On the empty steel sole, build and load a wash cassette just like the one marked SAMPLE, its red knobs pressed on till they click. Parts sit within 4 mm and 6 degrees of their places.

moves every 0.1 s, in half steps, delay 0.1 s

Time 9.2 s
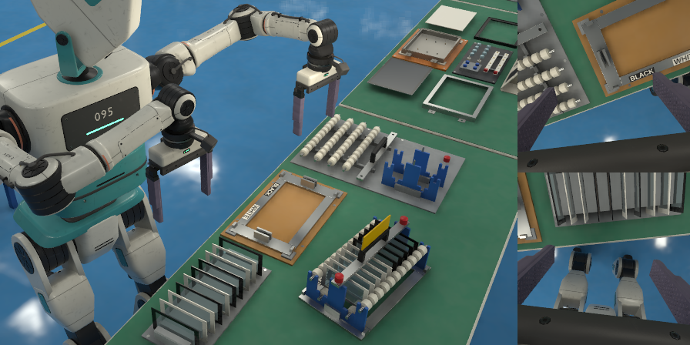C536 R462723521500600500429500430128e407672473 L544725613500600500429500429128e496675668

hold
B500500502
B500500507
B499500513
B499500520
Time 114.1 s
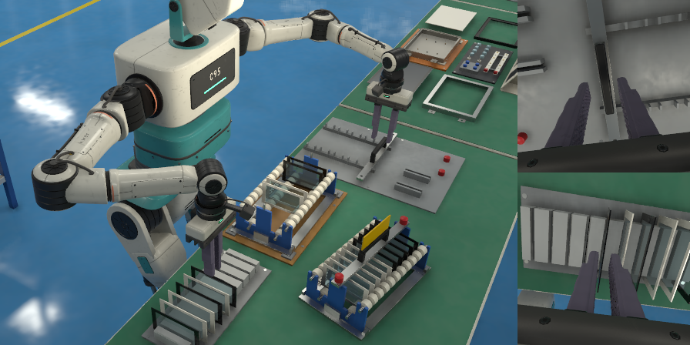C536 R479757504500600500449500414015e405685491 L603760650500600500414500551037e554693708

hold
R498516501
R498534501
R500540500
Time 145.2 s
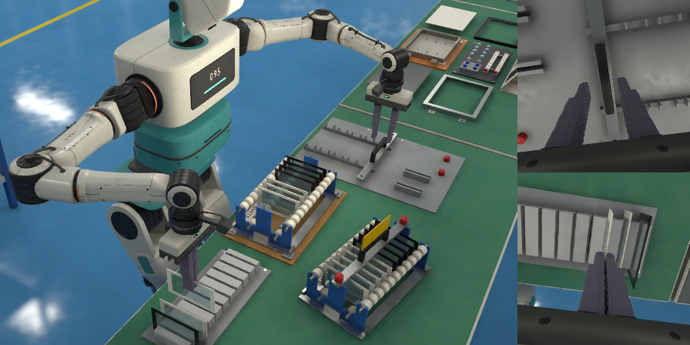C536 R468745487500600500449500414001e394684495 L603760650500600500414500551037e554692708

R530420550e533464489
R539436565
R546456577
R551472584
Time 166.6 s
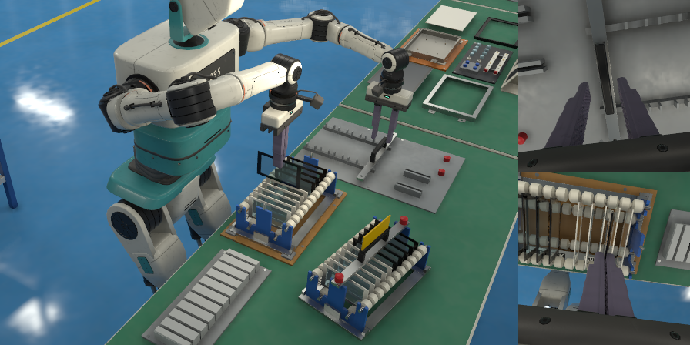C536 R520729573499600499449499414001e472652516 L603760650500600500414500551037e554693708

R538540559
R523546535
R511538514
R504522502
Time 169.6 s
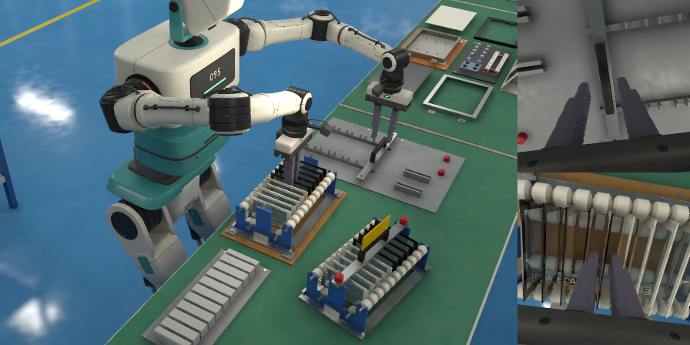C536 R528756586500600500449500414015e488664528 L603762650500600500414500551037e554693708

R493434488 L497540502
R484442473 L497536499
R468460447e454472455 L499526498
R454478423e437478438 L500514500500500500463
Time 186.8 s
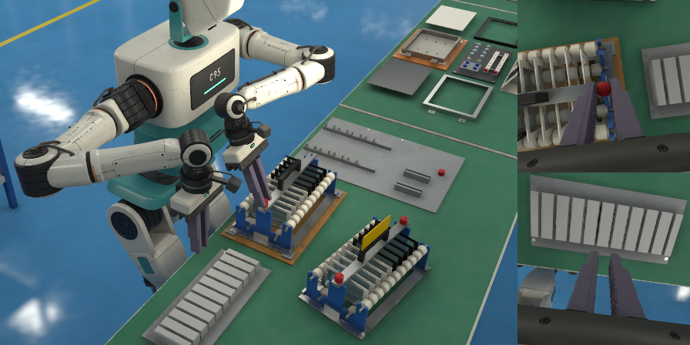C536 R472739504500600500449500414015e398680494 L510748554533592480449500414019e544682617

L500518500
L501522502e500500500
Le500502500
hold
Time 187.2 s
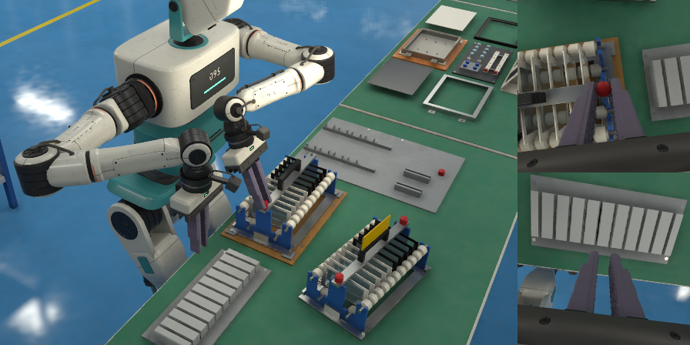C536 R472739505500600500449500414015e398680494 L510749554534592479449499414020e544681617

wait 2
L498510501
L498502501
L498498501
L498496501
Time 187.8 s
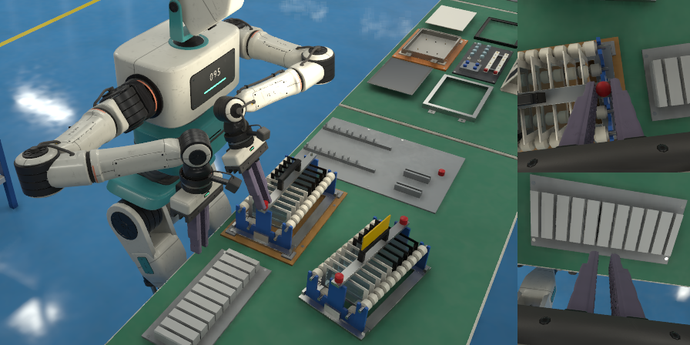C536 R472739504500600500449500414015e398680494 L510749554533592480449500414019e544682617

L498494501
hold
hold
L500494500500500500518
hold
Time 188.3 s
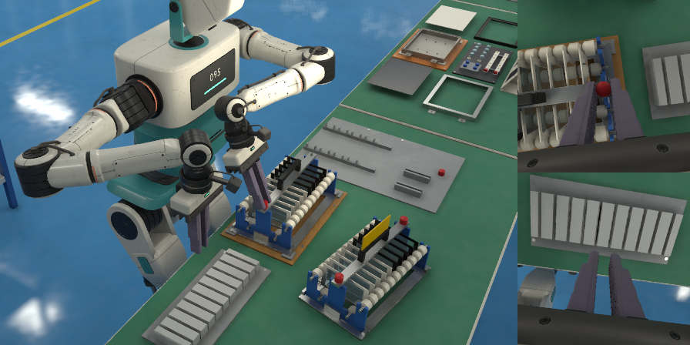C536 R472739504500600500449500414015e398680494 L510749554532593480449500414019e544682617

hold
hold
hold
hold
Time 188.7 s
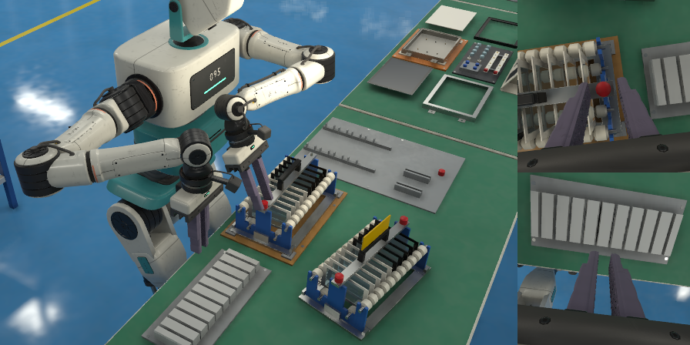C536 R472739504500600500449500414015e398680494 L510748554532593480449500414037e544681617

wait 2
L501472502
L504444502
L516436511
L534444522500498500500
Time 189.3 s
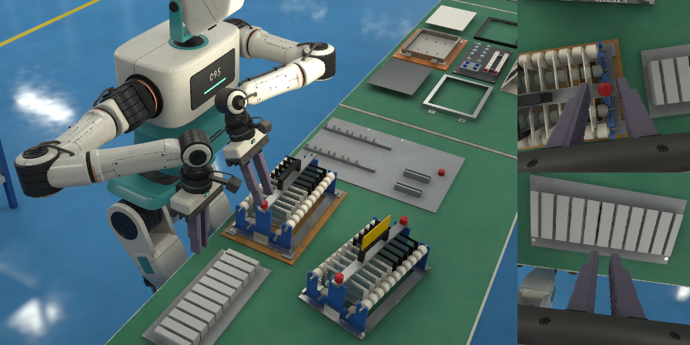C536 R472739504500600500449500414015e398680494 L510740555532592480449499414037e545677619

L558464535500496500500
L578486549503494501500
L587500555501494502500
L590506556501494502500e545504587
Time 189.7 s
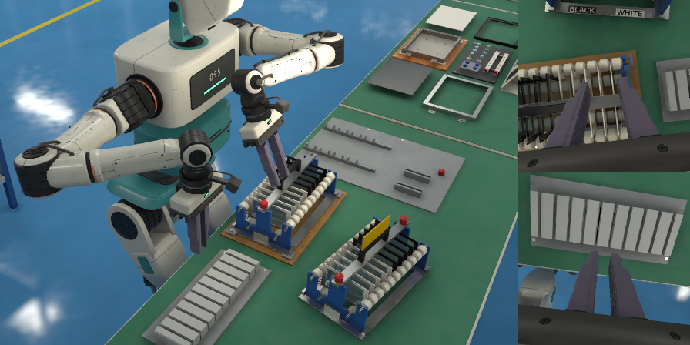C536 R472739504500600500449500414015e398680494 L524734564532593481451500413037e555676634

L590506556503494501500e539504588
L590506556503494501500e532508588
L591506558501494502500e525512588
L591506558501494502500e519510589
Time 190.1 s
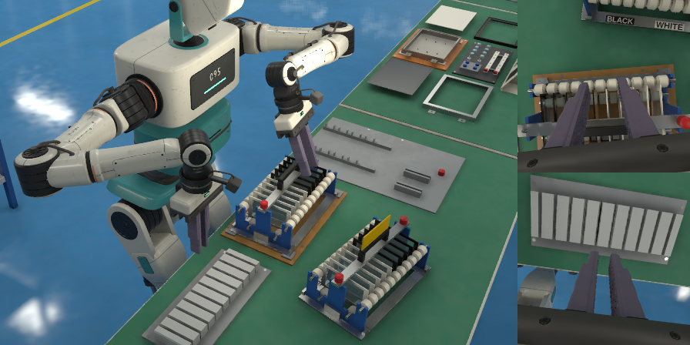C536 R472739504500600500449500414015e398680494 L542735575532593483455499411037e561677649

L591506555501494502500
L591508555503492501500
L591510555500492500500
L591514555500494500500
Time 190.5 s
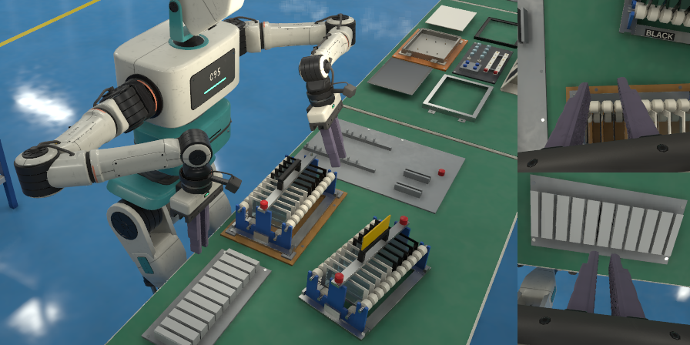C536 R472739504500600500449500414015e398680494 L565737589531594486460499409037e564681673

L592516552503494501500
L593516549503494501500e494506548
L593520549500494500500e492506549
L593522549500494500500
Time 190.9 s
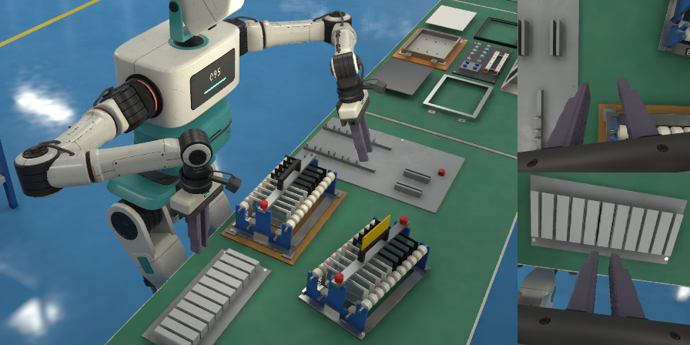C536 R472739504500600500449500414015e398680494 L585741600531594488464500407037e563683685

L592526548501494502500
L592526545501494502500
L592526545500492500500
L592526545500492500500
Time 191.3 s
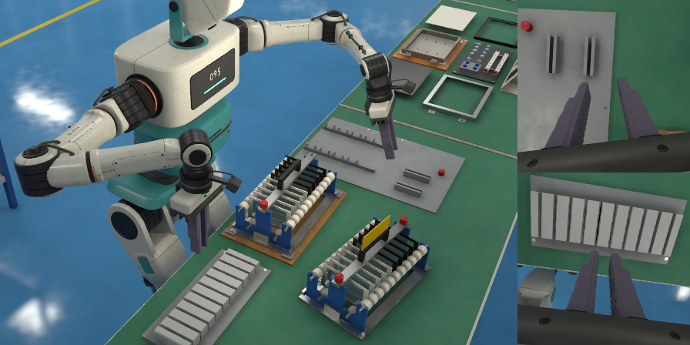C536 R472739504500600500449500414015e398680494 L606746611529595489468499405037e562687689

L592526545502494499500
L594526544502494499500e503504489
L592526545500494500500
L591526543500494500500
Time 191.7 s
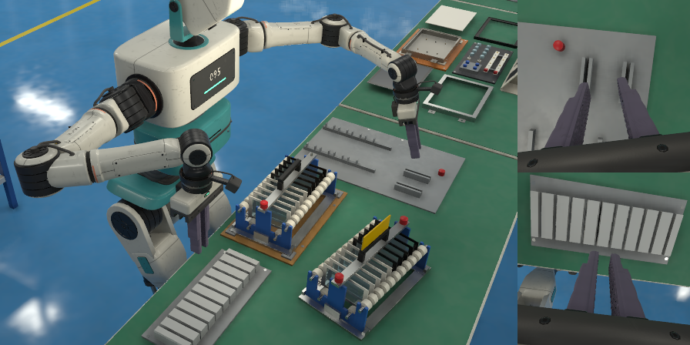C536 R472739504500600500449500414015e398680494 L627752621529595492473500404037e562689686

L589538542500494500500
L585546537502494499500
L563556527
L540560516501498497500
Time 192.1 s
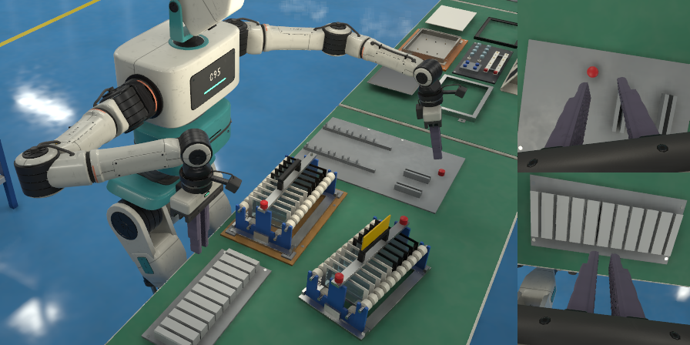C536 R472739504500600500449500414015e398680494 L645761630528596493477500403037e564694675

L521546508
L509526499
L502510496
hold
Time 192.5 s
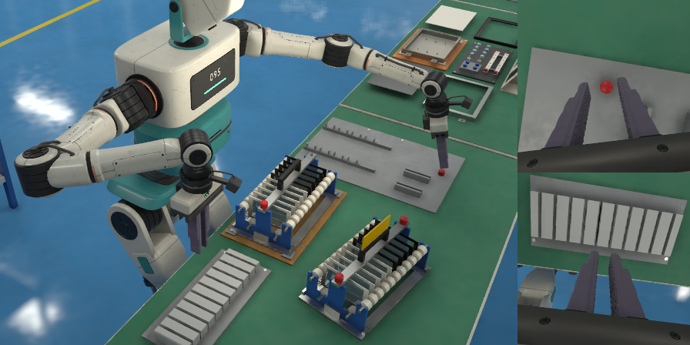C536 R472739504500600500449500414015e398680494 L649770632529596493477500403037e564697671

hold
hold
L499522498
L499542498
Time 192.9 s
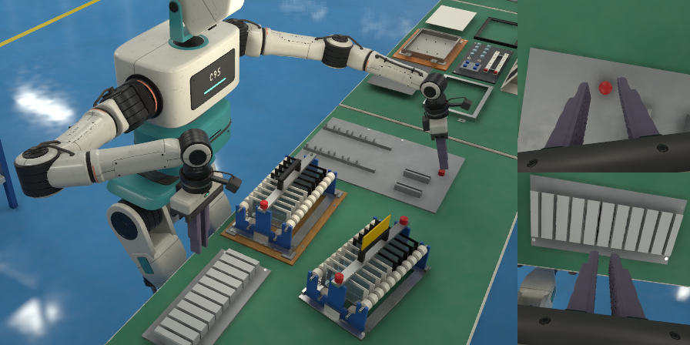C536 R472739504500600500449500414015e398680494 L649770632529595493477500403037e564697672

L499540498
L498524501
L499510498
hold
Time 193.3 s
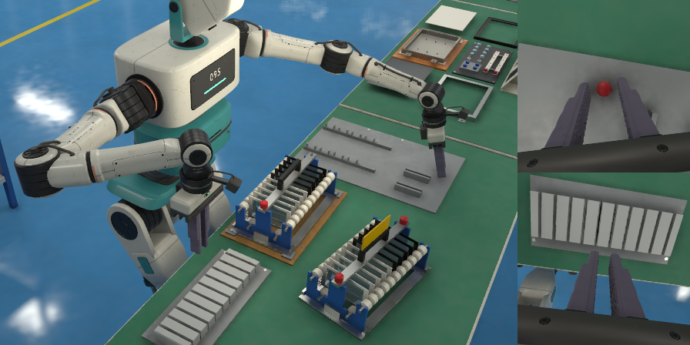C536 R472739504500600500449500414015e398680494 L649778632529595493477500403037e563701670

hold
L500500500500500500463
hold
hold
hold
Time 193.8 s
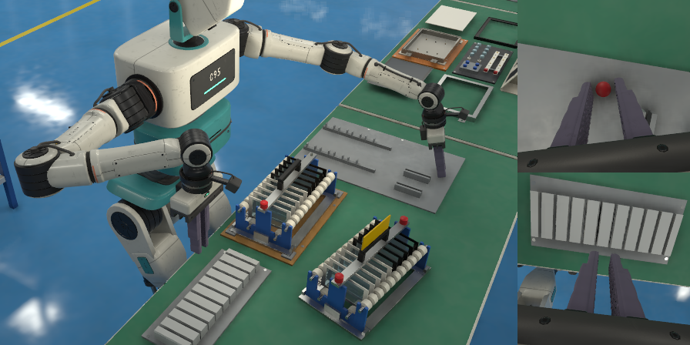C536 R472739504500600500449500414015e398680494 L649778632529595493477500403019e563701670

hold
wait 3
L500474500
L500442500e505466516
L496416500e504454526
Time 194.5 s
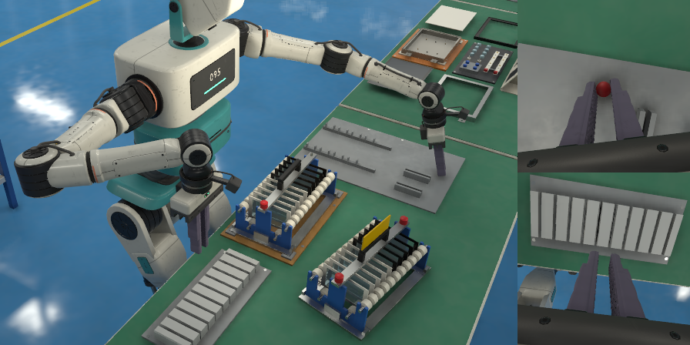C536 R472739504500600500449500414015e398680494 L649776632529595494477500403019e563700670

L487404498e502452531
L472402496
L455408492
L437424489
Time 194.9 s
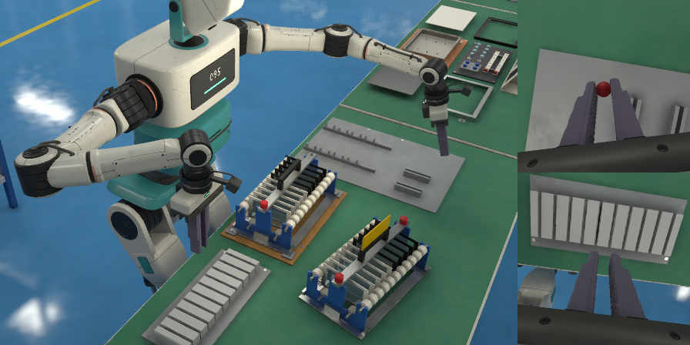C536 R472739504500600500449500414015e398680494 L646756631530595493477500403019e564690678

L419440486499500503500
L408458483
L401472483
L395486481e488488538
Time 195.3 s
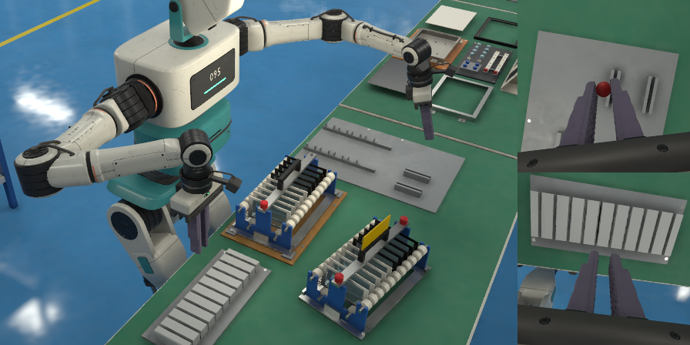C536 R472739504500600500449500414015e398680494 L629742628530595493477500403019e561685690

L394494480
L395496481
L397498480
L396498479
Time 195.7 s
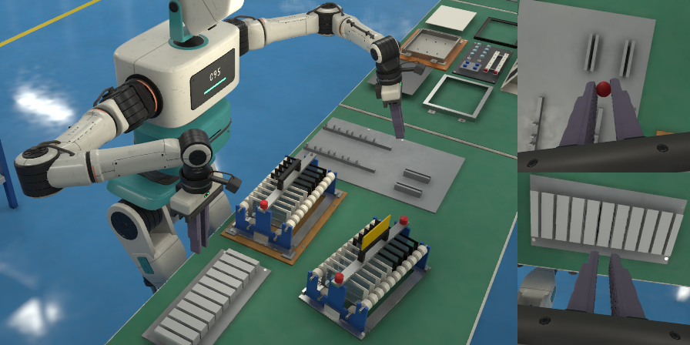C536 R472739504500600500449500414015e398680494 L604739624530595493477500403019e558683699

L394498480
L395498481
L394496480e505490485
L396496479e508484474
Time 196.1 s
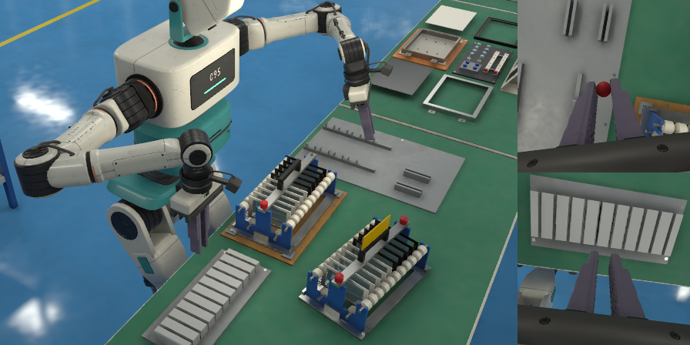C536 R472739504500600500449500414015e398680494 L581738620530595493477500403019e559682698

L396498479
L394500480
L397502480
L410510482
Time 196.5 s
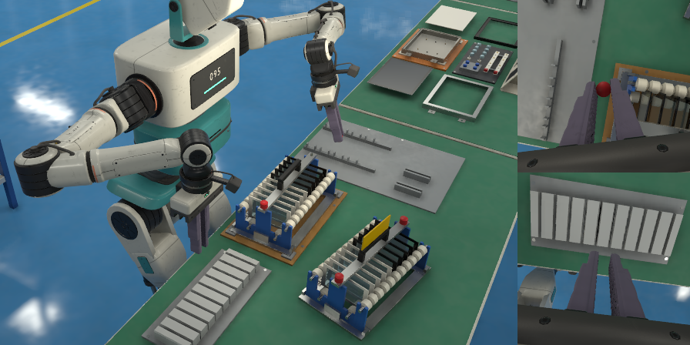C536 R472739504500600500449500414015e398679494 L558738615530595493477500403019e561680689

L428518485
L457520491
L484518496
hold
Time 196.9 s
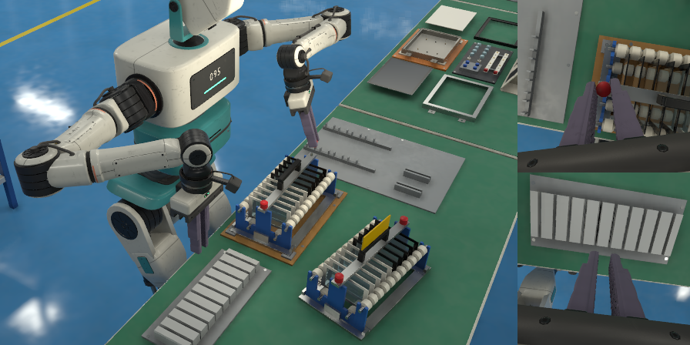C536 R472739504500600500449500414015e398679494 L545741613529595493477500403019e563681682

L500504500
hold
hold
L500512500
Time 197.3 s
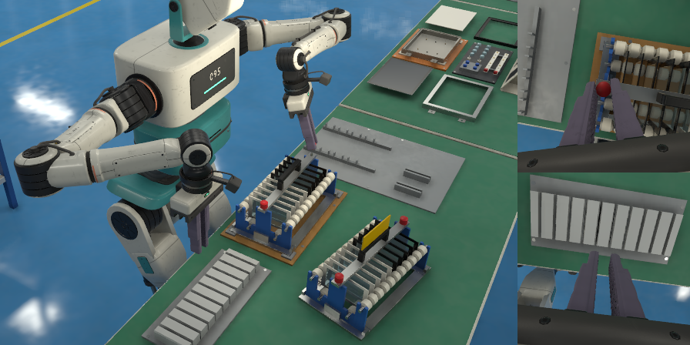C536 R472739504500600500449500414015e398679494 L545742613529596493477500403019e563681682

L498522501
L498524501
L500522500
L500522500
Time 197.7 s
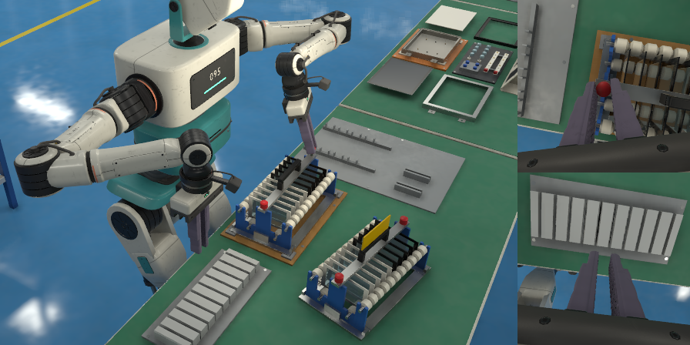C536 R472739504500600500449500414015e398679494 L544747613529596493477500403019e563683682

L500520500
L500518500
L500522500
hold
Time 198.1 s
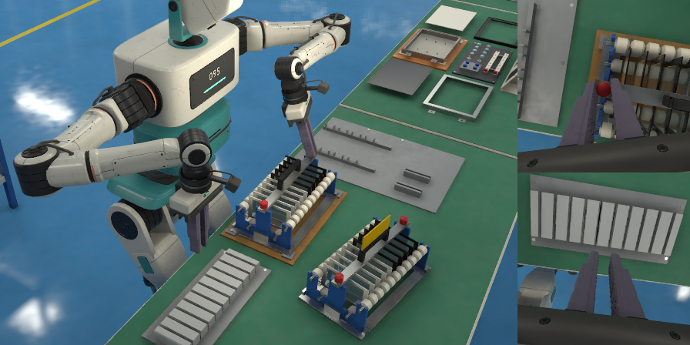C536 R472739504500600500449500414015e398679494 L545749613530595493477500403019e563685682

hold
hold
L499510503e499496503
L499502503
L499498503
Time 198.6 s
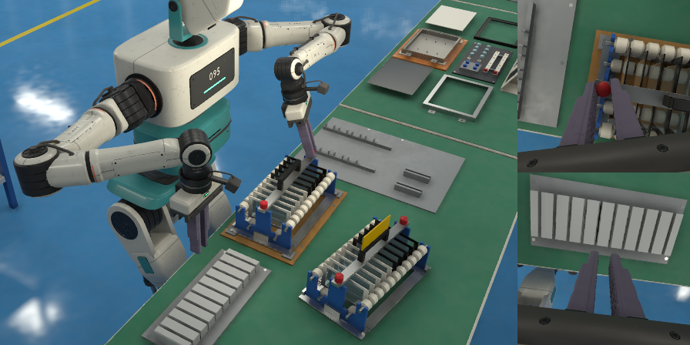C536 R472739504500600500449500414015e398679494 L545749613530595493477500403019e563684682

L500494500
hold
L500494500
hold
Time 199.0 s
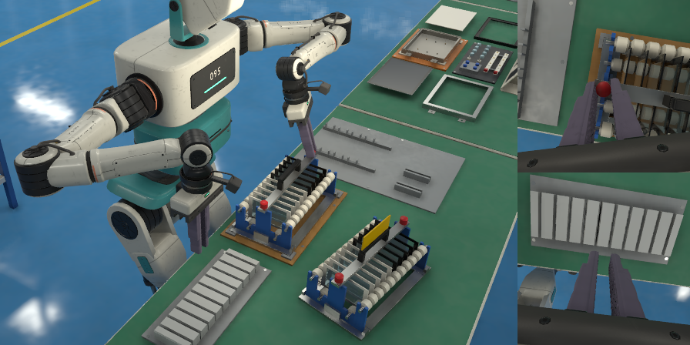C536 R472739504500600500449500414015e398679494 L545749613528596493477500403019e563684682

hold
L500494500500500500518
hold
hold
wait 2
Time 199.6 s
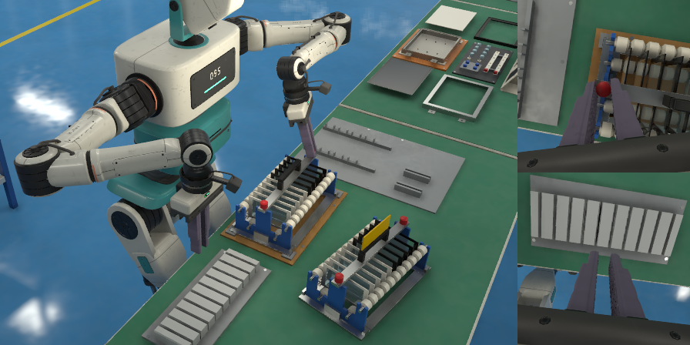C536 R472739504500600500449500414015e398679494 L545748613528596493477499403033e563684683

hold
hold
hold
L498472501
L502444503
